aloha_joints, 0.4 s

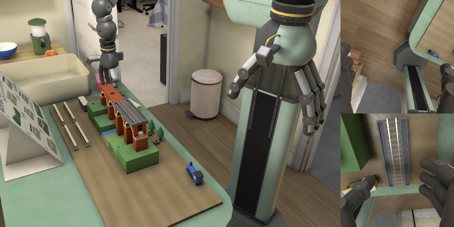R joints 79 98 -119 109 -52 -11 -150, 265 -539 101, 0 0 -100, -38 -93 0, 66, tips 0 -43 145, 23 41 146, 0 41 146, -23 41 146. L joints 133 32 -132 94 -72 34 -126, 562 252 444, 0 0 -100, 0 -100 0, 126, tips 0 76 145, 23 -74 147, 0 -74 147, -23 -74 147. Torso joints 886. Base. Camera 1055 432 729, -66 -54 -53, -65 76 2
[2.327, 0.562, -2.296, 1.647, -1.261, 0.597, -2.196, 1.00, 0.000, 0.076, 0.145, 0.023, -0.074, 0.147, 0.000, -0.074, 0.147, -0.023, -0.074, 0.147, 1.374, 1.705, -2.071, 1.910, -0.899, -0.187, -2.623, 0.52, 0.000, -0.043, 0.145, 0.023, 0.041, 0.146, 0.000, 0.041, 0.146, -0.023, 0.041, 0.146, 0.886, 0.000, 0.000, 0.000]

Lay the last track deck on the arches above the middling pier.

[2.327, 0.563, -2.296, 1.648, -1.261, 0.597, -2.196, 1.00, 0.000, 0.076, 0.145, 0.023, -0.074, 0.147, 0.000, -0.074, 0.147, -0.023, -0.074, 0.147, 1.307, 1.643, -2.135, 1.862, -0.757, -0.192, -2.655, 0.53, 0.000, -0.043, 0.145, 0.023, 0.041, 0.146, 0.000, 0.041, 0.146, -0.023, 0.041, 0.146, 0.886, 0.000, 0.000, 0.000]
